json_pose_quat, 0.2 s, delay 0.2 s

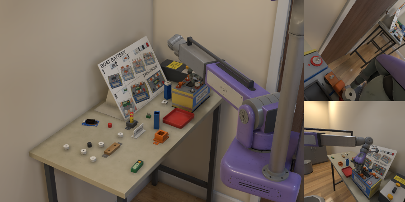R 485 -478 138, 0 0 -100, -99 -17 0, 6, tips 15 29 121, 16 67 123, 7 33 77, -7 29 70, -18 30 62. Base. Camera -220 1504 1245, 37 -78 -50, -90 -44 0
{"arm": {"position": [0.485, -0.478, 0.138], "rotation": [0.001, -0.765, 0.644, 0.000], "gripper": 0.006, "thumb": [0.015, 0.029, 0.121], "index": [0.016, 0.067, 0.123], "middle": [0.007, 0.033, 0.077], "ring": [-0.007, 0.029, 0.070], "little": [-0.018, 0.030, 0.062]}, "base": [0.000, 0.000, 0.000]}

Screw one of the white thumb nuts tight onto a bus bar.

{"arm": {"position": [0.485, -0.476, 0.140], "rotation": [-0.002, -0.961, 0.278, 0.000], "gripper": 0.008, "thumb": [0.015, 0.027, 0.121], "index": [0.016, 0.068, 0.123], "middle": [0.007, 0.034, 0.080], "ring": [-0.008, 0.030, 0.073], "little": [-0.018, 0.031, 0.064]}}
